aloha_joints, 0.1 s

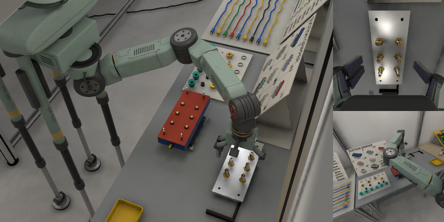R joints -41 104 87 80 76 96 44, 808 3 913, 0 0 -100, 99 11 0, 118. Torso joints 605. Base. Camera 1073 -720 2029, -39 53 -75, 85 52 -8
[-0.722, 1.819, 1.511, 1.391, 1.333, 1.674, 0.768, 0.98, 0.605, 0.000, 0.000, 0.000]

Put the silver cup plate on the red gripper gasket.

[-0.726, 1.814, 1.515, 1.402, 1.341, 1.663, 0.764, 0.98, 0.605, 0.000, 0.000, 0.000]
